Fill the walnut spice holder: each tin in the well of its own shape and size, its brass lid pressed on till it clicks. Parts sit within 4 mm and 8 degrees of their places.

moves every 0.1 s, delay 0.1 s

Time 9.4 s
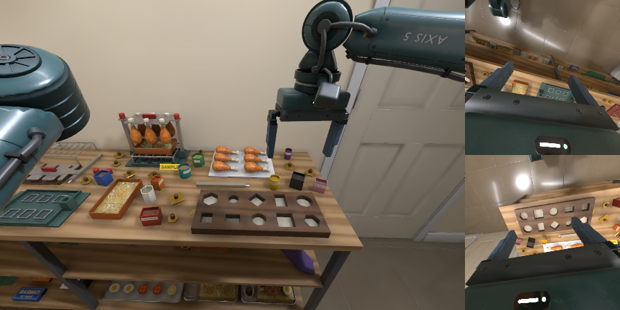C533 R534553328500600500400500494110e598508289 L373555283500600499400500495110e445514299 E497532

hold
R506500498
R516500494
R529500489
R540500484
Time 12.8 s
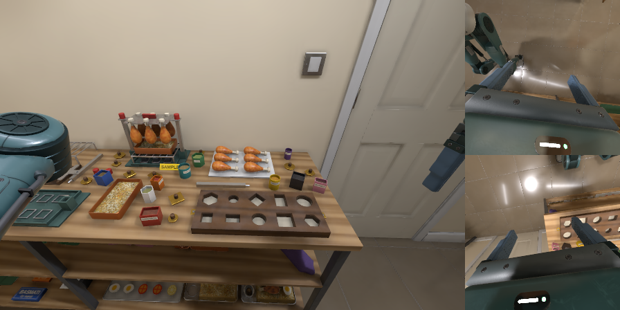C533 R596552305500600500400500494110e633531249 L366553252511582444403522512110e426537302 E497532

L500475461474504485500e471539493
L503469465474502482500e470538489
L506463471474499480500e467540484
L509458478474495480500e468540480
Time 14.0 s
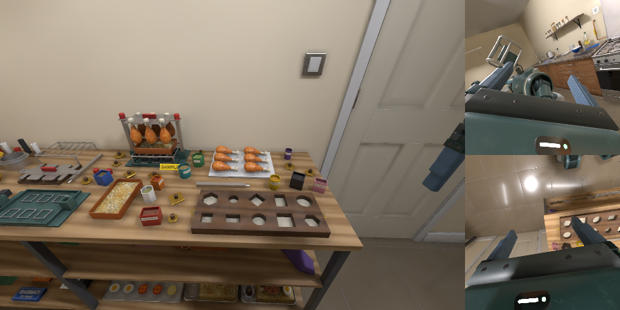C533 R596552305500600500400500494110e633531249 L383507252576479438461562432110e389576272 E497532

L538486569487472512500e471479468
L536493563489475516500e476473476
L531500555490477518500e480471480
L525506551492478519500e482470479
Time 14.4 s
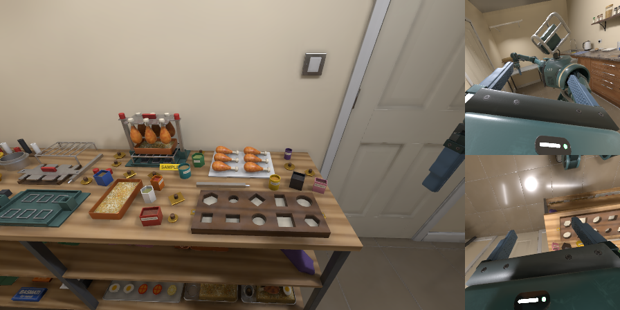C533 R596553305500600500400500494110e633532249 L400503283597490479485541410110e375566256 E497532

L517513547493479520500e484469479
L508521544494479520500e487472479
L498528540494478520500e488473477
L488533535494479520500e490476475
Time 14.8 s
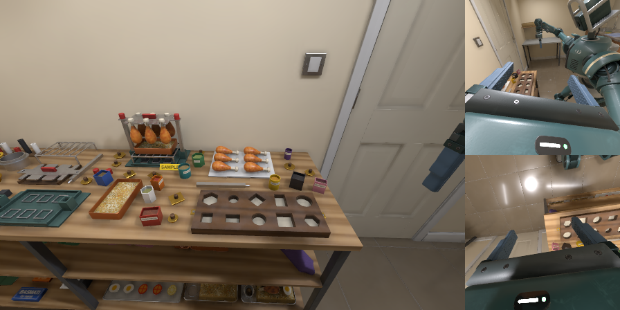C533 R596553305500600500400500494110e633532249 L404510300599515505500531405110e371557250 E497532

L478537528494480521500e491476473
L470540522494480521500e493480472
L462543514494481520500e494483471
L456544506493482519500e496485470
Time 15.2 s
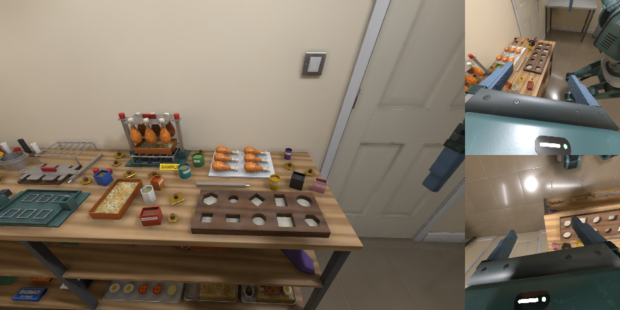C533 R596553305500600500400500494110e633532249 L394526311585544529519525405110e367547239 E497532

L450546498492483519500
L447545491492484518500e499487470
Re501502501 L446545483492486517500e500491471
L446545476491487516500e501493471
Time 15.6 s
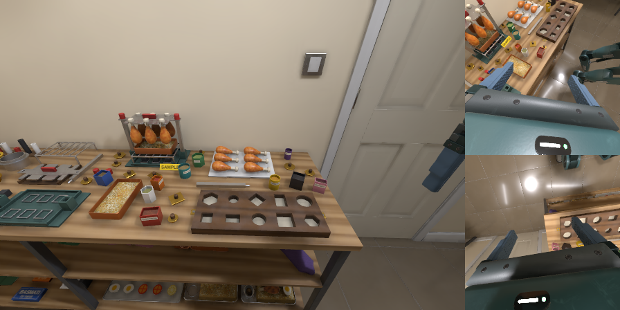C533 R596552305500600500400500494110e633531249 L372545309562568540535521409110e366541227 E497532

L445545468490487515500e502496470
L448545462490488514500e503497471
L454541460490490512500e503500475
L458540457490492510500e505501475
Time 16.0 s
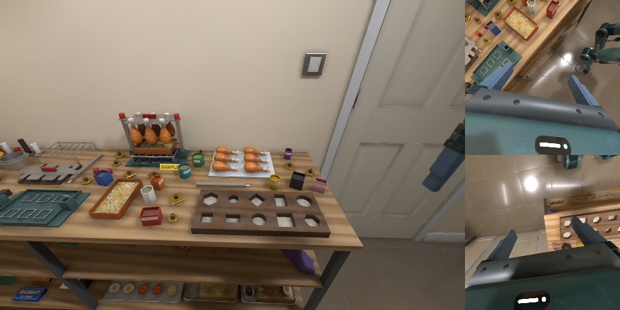C533 R596553305500600500400500494110e633532249 L348566293537585538548517414110e368539212 E497532

L463538456490493509500e506501476
L468536454490493508500e505502478
L473533455490494506500e506502480
L477530457491495505500e505503483
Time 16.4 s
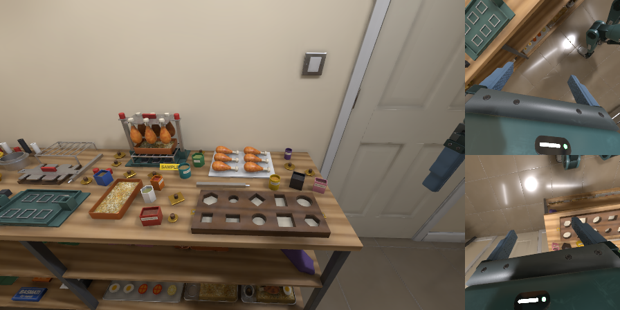C533 R596553305500600500400500494110e633532249 L336579276525592530554512417110e370540205 E497532

L481528460491496504500e506504484
L485525463493497504500e506504484
L489523466493497503500e504503488
L492520470494498502500e505504488
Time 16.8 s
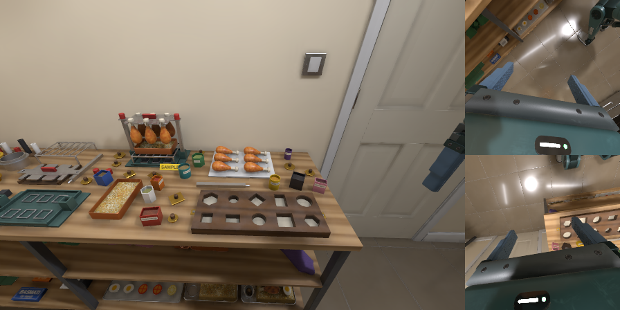C533 R596552305500600500400500494110e633532249 L328592258518596519558505419110e373541196 E497532

L494516475495498501500e504502491
L495513480496499501500e503502493
L496510484497499501500
L498506490498500500500
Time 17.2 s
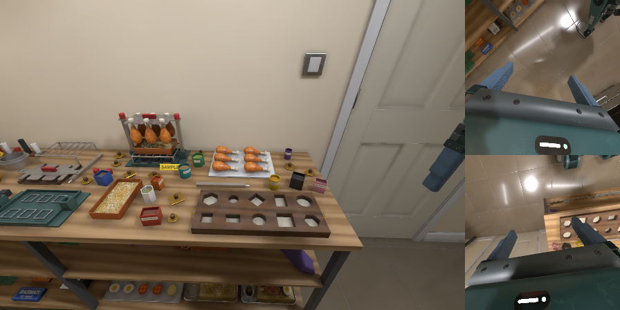C533 R596553305500600500400500494110e633532249 L326597250517598514560501420110e374543194 E497532

L499503495499500500500
hold
hold
hold
B501499498
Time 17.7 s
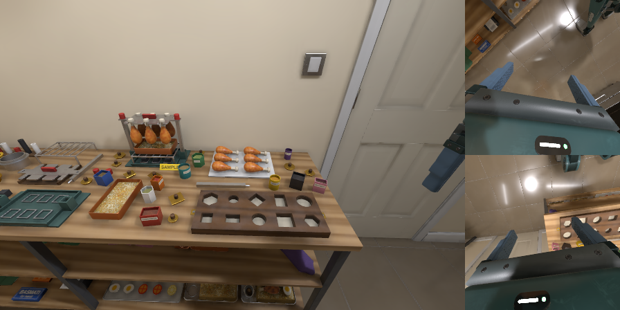C533 R596553305500600500400500494110e633532249 L325599248517598513560500420110e374543193 E497532

B505495489
B511490476
B518484461
B524478449
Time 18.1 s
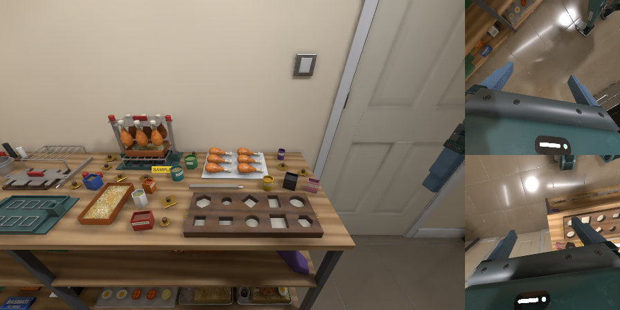C533 R596553305500600500400500494110e632532250 L326599248517598513560500420110e374543190 E497532

B528473439
B531470431
B533468426
B534466423
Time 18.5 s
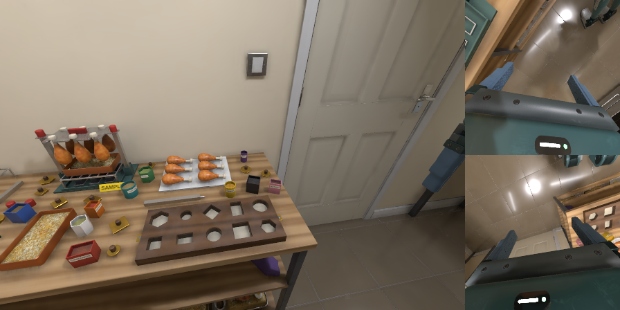C533 R596553305500600500400500494110e633532249 L326599248517598513560500420110e374543193 E497532

B534466422
B533467424
B532469428
B529472436
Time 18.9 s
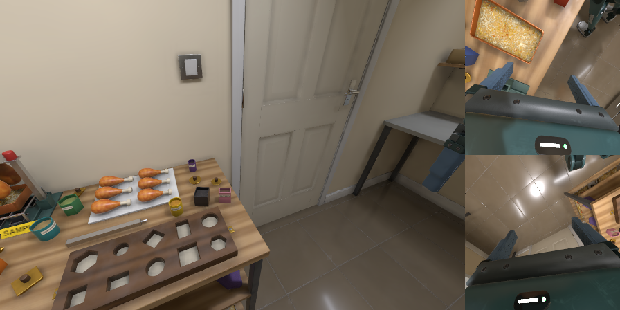C533 R596553305500600500400500494110e633532249 L325598248517598512560500420110e374543193 E497532

L500500499 B524477446
B519482457
B514488470
B508493483
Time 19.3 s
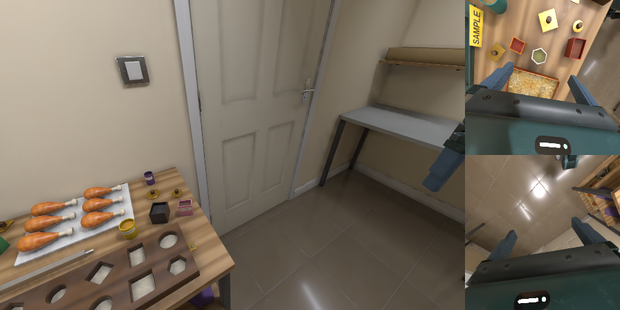C533 R596553305500600500400500494110e633532249 L325598248517598512560500420110e374543193 E497532

hold
hold
hold
hold
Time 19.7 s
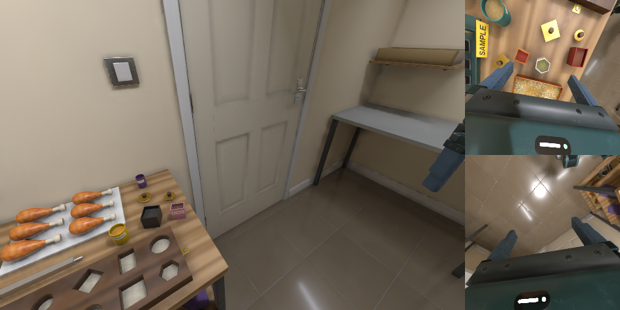C533 R596553305500600500400500494110e633532249 L326599248517598512560500420110e374543193 E497532

hold
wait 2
E508500
E532502
E566504
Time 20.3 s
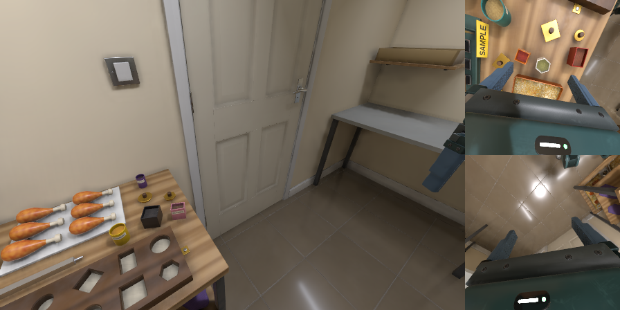C533 R598553304500600500400500496110e634532247 L326598250517598512559500419110e374543195 E498532

E597505
E614506
E611506
E588505
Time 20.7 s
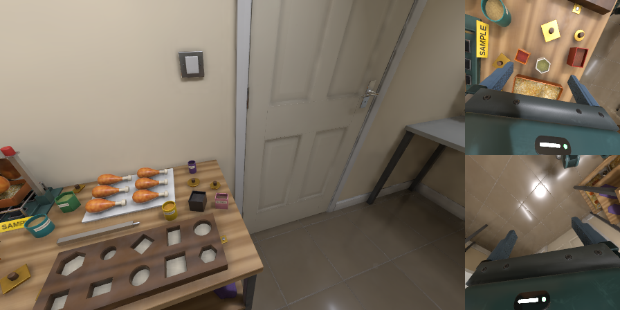C534 R620552262500600500406500534110e632531195 L348598315520598505524500403110e372542245 E520534

hold
hold
hold
hold
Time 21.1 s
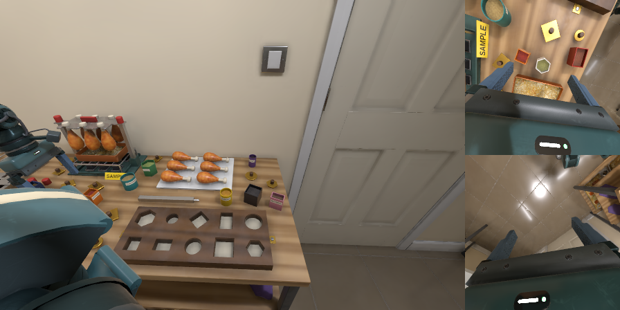C535 R625552233500600500416500555110e621531165 L374598349521598500500500400110e380542275 E534534

hold
hold
hold
L499509499500500500460
L498518498500500500460
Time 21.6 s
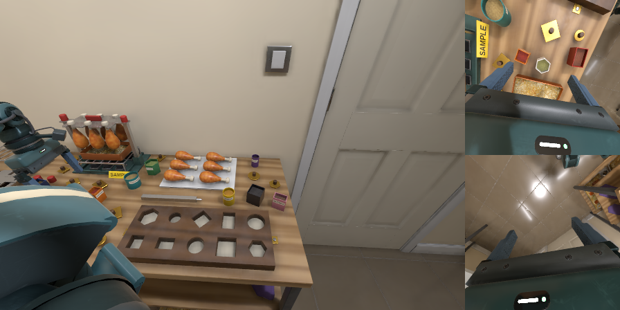C535 R626552232500600500417500555110e621531165 L374599349521598500499500400110e380542276 E534534

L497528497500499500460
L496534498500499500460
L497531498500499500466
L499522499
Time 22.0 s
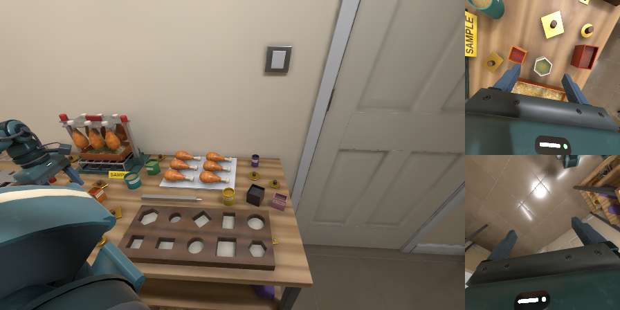C535 R626552232500600500417500555110e621531165 L373610348521598500500500400079e380543276 E534534

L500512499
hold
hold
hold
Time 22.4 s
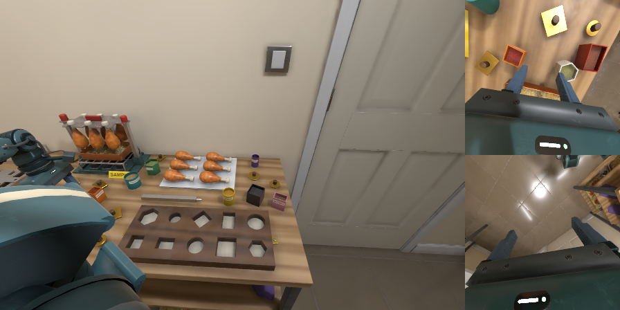C535 R626552232500600500417500555110e621531165 L373615348521598500501500400058e381544277 E534534

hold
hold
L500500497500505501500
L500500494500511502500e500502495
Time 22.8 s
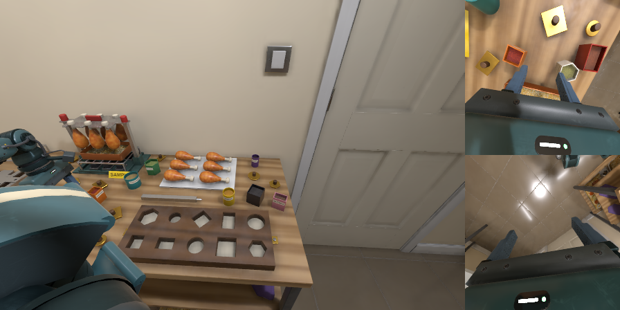C535 R626552232500600500417500555110e621531165 L373614348521598500500500400058e381544277 E534534

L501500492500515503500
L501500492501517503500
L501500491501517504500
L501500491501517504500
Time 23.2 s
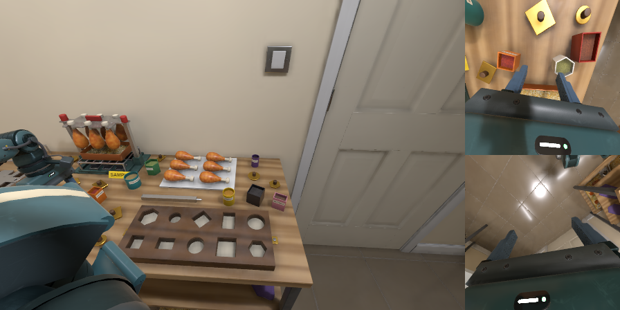C535 R626552232500600500417500555110e621531165 L374614345516599497478500402058e380544275 E534534

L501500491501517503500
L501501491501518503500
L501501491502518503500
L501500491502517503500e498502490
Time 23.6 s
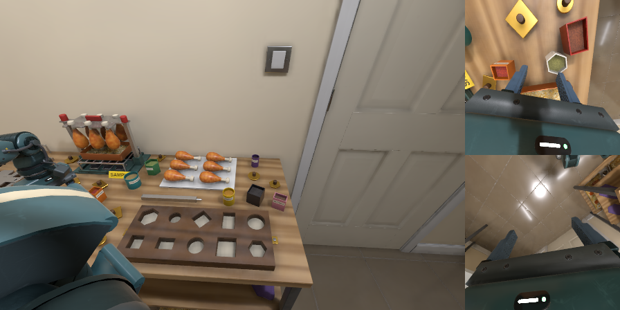C535 R626552232500600500417500555110e621531165 L374615340509599495451500413058e380542271 E534534

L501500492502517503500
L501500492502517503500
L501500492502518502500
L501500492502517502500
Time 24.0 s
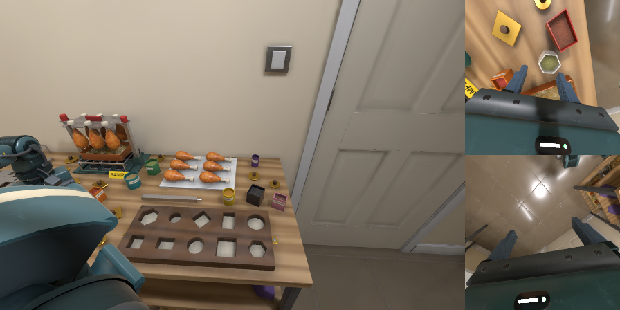C535 R626552232500600500417500555110e621531165 L375615337504600496431500428058e379542266 E534534

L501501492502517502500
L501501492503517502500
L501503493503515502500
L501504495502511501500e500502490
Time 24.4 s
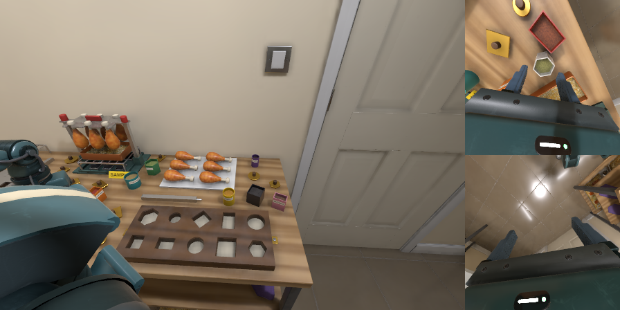C535 R626552232500600500417500555110e621531165 L375615334501600499417500444058e379541263 E534534

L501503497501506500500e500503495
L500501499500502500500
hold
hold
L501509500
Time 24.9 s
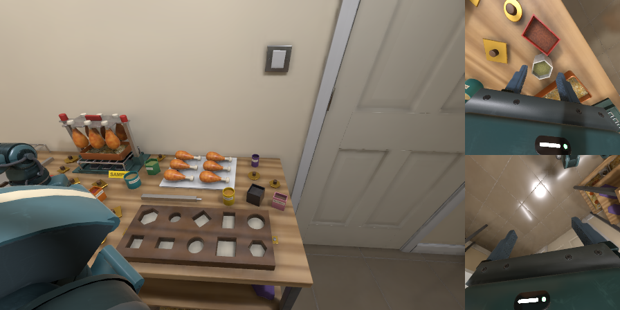C535 R626551232500600500417500555110e621531165 L375616333500600500413500451058e379541260 E534534

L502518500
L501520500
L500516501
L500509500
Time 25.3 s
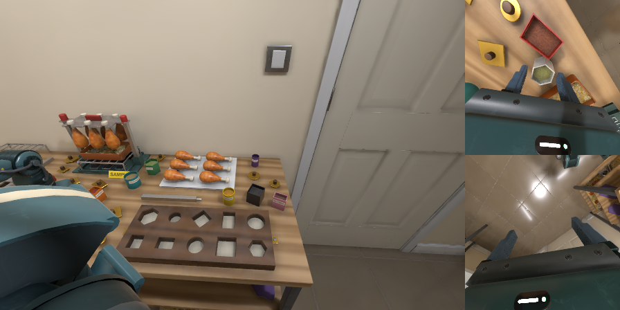C535 R626551232500600500417500555110e621531165 L376621333500600500413500451058e379542262 E534534

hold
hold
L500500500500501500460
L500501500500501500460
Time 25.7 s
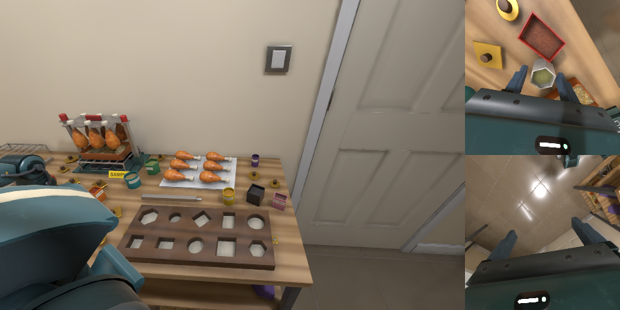C535 R626551232500600500417500555110e621531165 L376623333500600500413500451058e379542262 E534534

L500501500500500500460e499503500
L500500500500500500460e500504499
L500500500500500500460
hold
